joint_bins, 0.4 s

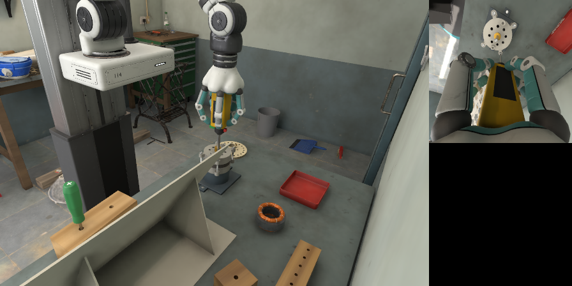R joints -1 20 121 0 41 31, 499 11 1093, -2 0 -100, 87 -50 -1, 40, tips 0 -32 145, 25 -8 145, 15 20 144, -16 23 146, -30 -11 145. Torso joints 844. Base. Camera 852 -571 1408, -46 73 -50, 83 55 4

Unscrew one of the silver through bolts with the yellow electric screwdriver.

125 118 127 128 139 131 41 128 128 128 128 128 128 128 128 128 128 128 128 128 128 128 128 128 128 128
